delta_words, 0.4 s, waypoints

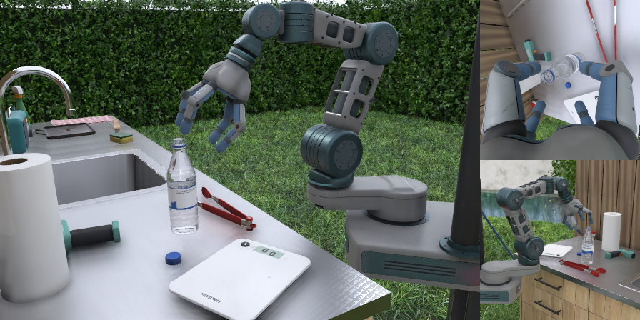R -88 178 852, -51 85 -13, 76 37 -54, 97, tips 0 -58 158, 58 0 158, 0 58 158, -58 0 158. Camera 404, -1 27 96, 100 3 0

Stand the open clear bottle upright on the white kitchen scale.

R right 2 down 1 away 7 tipaway 0 open 1t500500500i500500500m500500500r500500500
